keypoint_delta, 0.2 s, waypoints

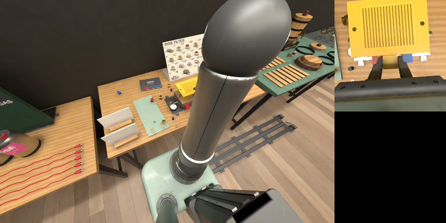R 192 525 486, -16 92 37, 91 0 41, 33. Base. Camera 676, 0 83 56, 100 0 0

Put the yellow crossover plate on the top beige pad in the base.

R500506501511500507489500497 B500500500
